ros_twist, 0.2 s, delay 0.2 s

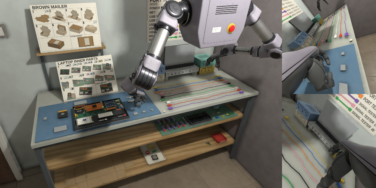R 320 -370 173, 0 0 -100, 97 25 0, 96, tips 15 -12 123, 26 105 124, 5 106 125, -16 106 122, -40 102 103. L 187 325 51, 0 1 -100, -51 86 1, 10, tips 16 -29 108, 22 -64 109, 5 -43 75, -11 -40 66, -27 -38 60. Base. Camera -855 735 814, 80 -32 -52, -37 -93 0

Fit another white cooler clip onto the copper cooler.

right_twist: {linear: {x: 0.000, y: 0.000, z: 0.000}, angular: {x: 0.00, y: 0.00, z: 0.00}}
right_gripper: {position: 0.096}
right_thumb: {thumb_x: 0.000, thumb_y: 0.000, thumb_z: 0.000}
right_index: {index_x: 0.000, index_y: 0.000, index_z: 0.000}
right_middle: {middle_x: 0.000, middle_y: 0.000, middle_z: 0.000}
right_ring: {ring_x: 0.000, ring_y: 0.000, ring_z: 0.000}
right_little: {little_x: 0.000, little_y: 0.000, little_z: 0.000}
left_twist: {linear: {x: -0.081, y: -0.208, z: 0.000}, angular: {x: 0.03, y: -0.01, z: -0.40}}
left_gripper: {position: 0.010}
left_thumb: {thumb_x: 0.000, thumb_y: 0.000, thumb_z: 0.000}
left_index: {index_x: 0.000, index_y: 0.000, index_z: 0.000}
left_middle: {middle_x: 0.000, middle_y: 0.000, middle_z: 0.000}
left_ring: {ring_x: 0.000, ring_y: 0.000, ring_z: 0.000}
left_little: {little_x: 0.000, little_y: 0.000, little_z: 0.000}
cmd_vel: {linear: {x: 0.000, y: 0.000}, angular: {z: 0.00}}
